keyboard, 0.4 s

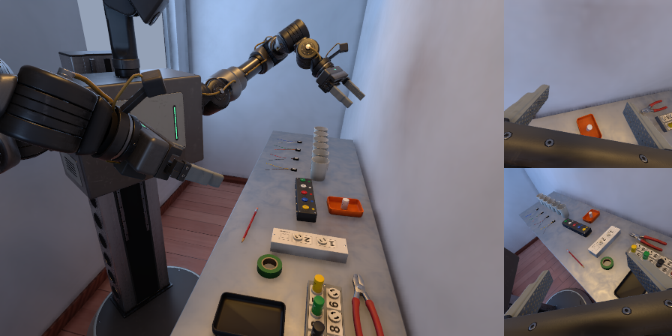R -87 205 416, 59 55 59, 67 7 -74, 110. L 324 182 864, 68 54 -48, -59 3 -81, 110. Base. Camera 1340, 2 45 89, 100 -5 0

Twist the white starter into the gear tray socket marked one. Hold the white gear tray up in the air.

R> d25 f23 w21 k2 e5 j3 x24 L> d2 f29 s11 k1 q4 j8 x40
